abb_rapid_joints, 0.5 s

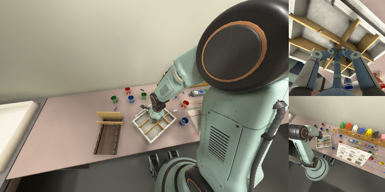R joints -13 14 136 -5 21 77, 298 76 56, 0 0 -100, 51 -86 -1, 0, tips 0 -8 146, 5 5 145, -5 5 146. Torso joints 246. Base. Camera 46 196 685, 59 -11 -80, -18 -98 0
MoveAbsJ [-13.0,14.5,136.1,-5.1,20.7,77.0], vmax, fine, tool0;
g_MoveTo 0.0;
Set_thumb [0.0,-8.0,145.9];
Set_index [4.5,5.5,144.9];
Set_middle [-5.0,5.3,145.8];
Set_torso [245.8];
Set_base [0.0,0.0,0.0];

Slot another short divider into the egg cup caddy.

MoveAbsJ [-13.0,12.7,136.1,-4.7,22.4,76.7], vmax, fine, tool0;
g_MoveTo 27.9;
Set_thumb [0.0,-26.1,146.5];
Set_index [20.5,12.3,146.5];
Set_middle [-19.7,12.2,146.6];
Set_base [0.1,-0.1,0.0];
